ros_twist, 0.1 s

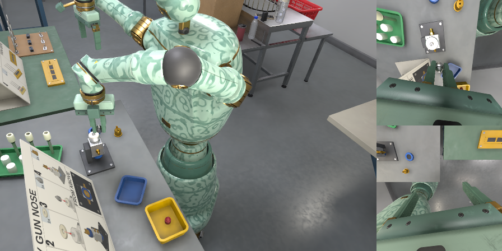R 299 -311 314, 0 0 -100, 0 -100 0, 110. L 458 30 190, 0 1 -100, -83 56 1, 18. Base. Camera 719 691 821, -53 -53 -66, -75 65 9

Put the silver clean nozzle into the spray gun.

right_twist: {linear: {x: 0.000, y: 0.000, z: 0.000}, angular: {x: 0.00, y: 0.00, z: 0.00}}
right_gripper: {position: 0.110}
left_twist: {linear: {x: 0.010, y: -0.105, z: -0.024}, angular: {x: 0.01, y: 0.00, z: 0.58}}
left_gripper: {position: 0.000}
cmd_vel: {linear: {x: 0.000, y: 0.000}, angular: {z: 0.00}}
